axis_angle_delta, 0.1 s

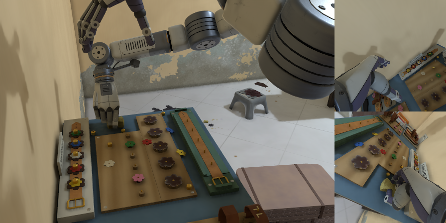R 651 -270 -4, 1 0 -100, -7 100 0, 4, tips 18 32 106, 18 58 108, 7 44 67, -10 40 60, -21 40 54. L 611 28 355, 0 0 -100, -100 0 0, 96, tips 15 12 123, 21 -106 124, 4 -106 125, -13 -107 122, -28 -104 102. Base. Camera 608 659 546, -12 -87 -48, -99 14 -1

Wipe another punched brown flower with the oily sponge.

right position: 0.0 0.0 0.1; gripper: 0.1; thumb: 0.0 0.1 -0.1; index: 0.1 -0.4 -0.1; middle: 0.0 0.0 -0.1; ring: 0.0 0.2 -0.1; little: 0.0 0.0 -0.1
left position: 0.0 0.0 0.0
base: 0.0 0.0 0.0
